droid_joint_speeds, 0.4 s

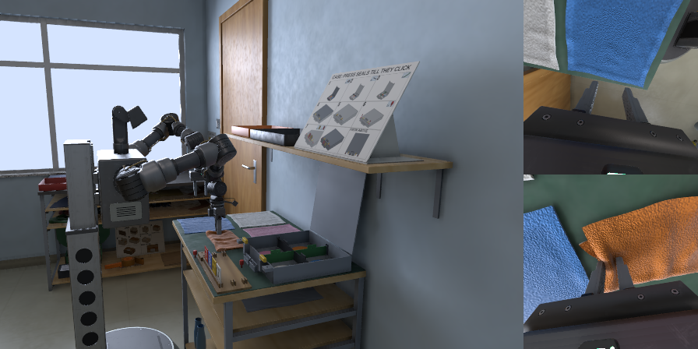R joints 110 -5 -124 100 -57 15 16, 463 -27 800, 0 -8 -100, -5 -100 8, 21. L joints 127 33 -121 122 -66 21 -97, 451 240 932, 0 0 -100, -100 5 0, 45. Torso joints 616. Base. Camera -53 -1699 1381, 40 90 -17, 91 -40 1

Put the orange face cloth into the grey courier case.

[0.01, -0.01, 0.00, 0.01, -0.02, -0.01, 0.03, 0.86, 0.00, 0.00, 0.00, 0.00, 0.00, 0.00, 0.00, 0.59, 0.000, 0.000, 0.000, 0.000]
